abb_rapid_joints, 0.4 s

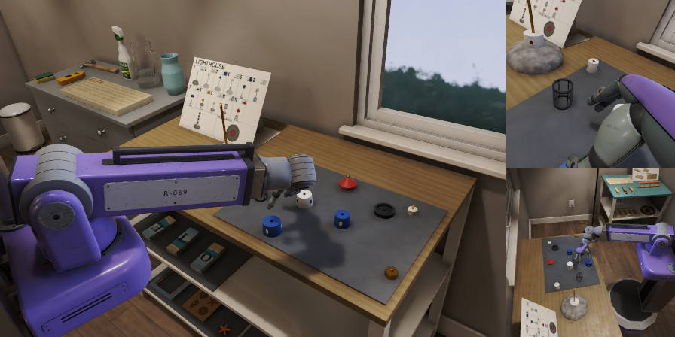R joints 16 77 12 47 -74 -52, 548 23 892, -25 40 -88, 84 55 1, 72, tips 15 4 122, 24 91 123, 6 91 123, -9 32 78, -18 32 70. Torso joints 676. Camera 23 -703 1565, 45 71 -54, 81 -58 -9
MoveAbsJ [15.6,76.6,12.1,47.3,-73.5,-52.2], vmax, fine, tool0;
g_MoveTo 72.0;
Set_thumb [15.1,4.0,121.7];
Set_index [24.0,90.8,122.6];
Set_middle [6.0,91.1,123.0];
Set_ring [-8.5,31.5,78.4];
Set_little [-18.0,31.9,69.9];
Set_torso [675.9];

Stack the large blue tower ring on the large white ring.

MoveAbsJ [21.6,75.0,21.1,46.0,-79.9,-59.7], vmax, fine, tool0;
g_MoveTo 72.2;
Set_thumb [15.0,3.7,121.8];
Set_index [24.0,91.3,122.2];
Set_middle [6.0,91.0,123.0];
Set_ring [-8.4,31.4,77.6];
Set_little [-17.8,32.1,70.5];
